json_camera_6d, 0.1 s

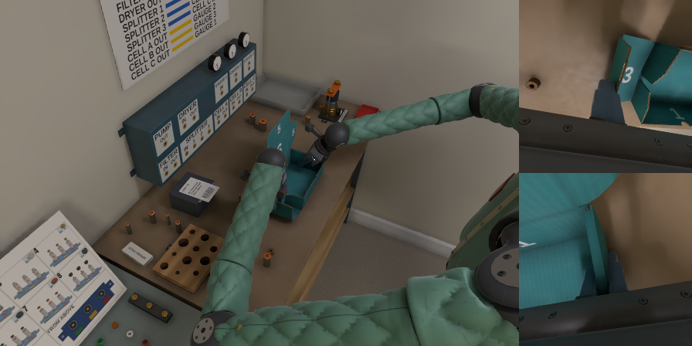R 163 -40 1515, -50 43 75, 45 -61 65, 9. L 43 104 1272, 5 63 77, 45 -70 55, 0. Camera 1034, 1 -73 -69
{"right": {"position": [0.163, -0.040, 1.515], "rotation": [-0.735, -0.668, -0.113, 0.454, -0.610, 0.649], "gripper": 0.009}, "left": {"position": [0.043, 0.104, 1.272], "rotation": [-0.891, -0.324, 0.319, 0.452, -0.704, 0.547], "gripper": 0.000}}

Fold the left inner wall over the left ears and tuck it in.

{"right": {"position": [0.164, -0.029, 1.524], "rotation": [-0.723, -0.679, -0.126, 0.454, -0.605, 0.654], "gripper": 0.007}, "left": {"position": [0.055, 0.076, 1.280], "rotation": [-0.891, -0.320, 0.323, 0.451, -0.711, 0.539], "gripper": 0.001}}
